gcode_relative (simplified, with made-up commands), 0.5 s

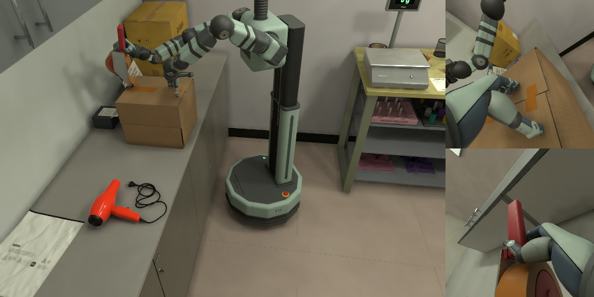R 721 -33 1263, 44 90 -1, 34 -16 93, 0, tips 36 36 98, 14 51 105, 4 39 101, -10 40 99. L 508 58 1064, 0 -3 -100, 4 100 -3, 81, tips 13 9 102, 18 -89 104, 4 -90 105, -11 -90 102. Base. Camera 653 1514 1895, -19 -74 -64, -96 28 -4

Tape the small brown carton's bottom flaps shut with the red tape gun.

T1 G91 G1 X-1.3 Y0.0 Z0.3 A0.0 B0.0 C0.0 S0.2
